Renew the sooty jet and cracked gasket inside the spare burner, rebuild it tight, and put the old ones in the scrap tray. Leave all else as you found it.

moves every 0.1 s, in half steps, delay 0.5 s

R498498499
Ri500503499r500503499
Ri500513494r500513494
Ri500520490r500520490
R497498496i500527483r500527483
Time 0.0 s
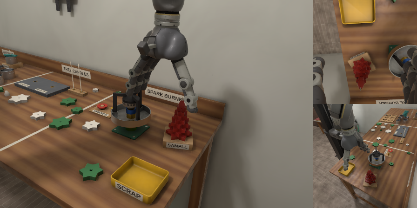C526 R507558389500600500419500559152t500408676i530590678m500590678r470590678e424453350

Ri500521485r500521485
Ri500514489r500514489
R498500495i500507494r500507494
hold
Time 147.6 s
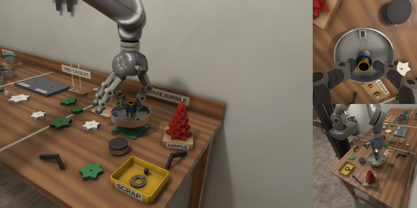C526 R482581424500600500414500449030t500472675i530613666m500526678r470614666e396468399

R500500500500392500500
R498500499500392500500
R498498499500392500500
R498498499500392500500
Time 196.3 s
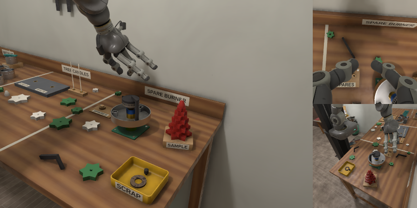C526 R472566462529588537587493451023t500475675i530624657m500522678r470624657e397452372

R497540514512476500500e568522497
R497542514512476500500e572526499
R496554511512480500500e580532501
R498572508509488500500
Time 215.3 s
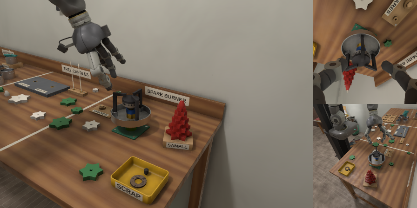C526 R464558425537593507501493600075t500450676i530620661m500548678r470618663e390445348

Rt500499500i500502498
hold
Ri500503497
hold
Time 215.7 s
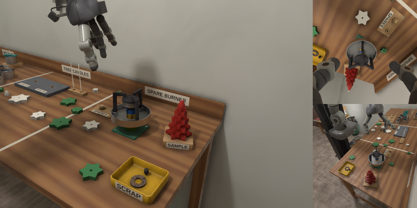C526 R456543425521598504501495600098t500438676i530624658m500560678r470624658e389444344

hold
hold
R499500497
hold
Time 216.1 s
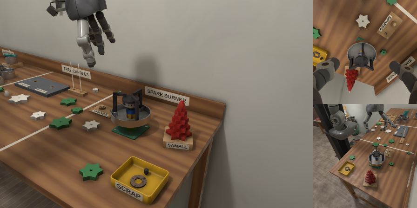C526 R455541425519598504501496600099t500438676i530623659m500560678r470624657e389444344

hold
hold
hold
hold
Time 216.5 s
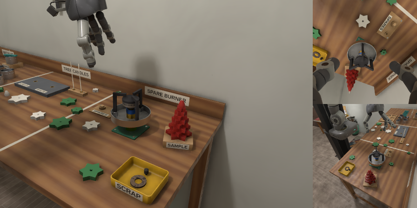C526 R455541425518598504502496600099t500438676i530622659m500560678r470624657e389444344

hold
hold
hold
hold
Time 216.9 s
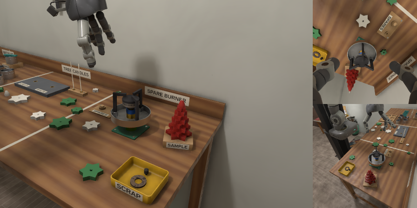C526 R456541425518598504502496600099t500438676i530622659m500560678r470624657e389444344

done
